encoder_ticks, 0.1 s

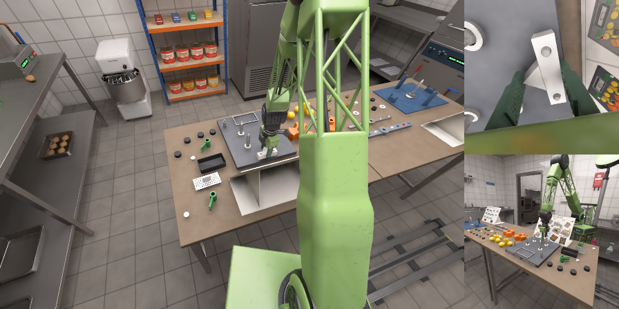R joints -11 41 129 1 10 74, 660 121 43, 0 0 -100, -90 -44 0, 51. Torso joints 715. Base. Camera 16 205 772, 64 9 -77, 13 -99 0
1919,2510,3517,2061,2164,2890,51,715,0,0,2048

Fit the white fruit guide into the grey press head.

1918,2511,3516,2045,2165,2907,42,715,0,0,2048
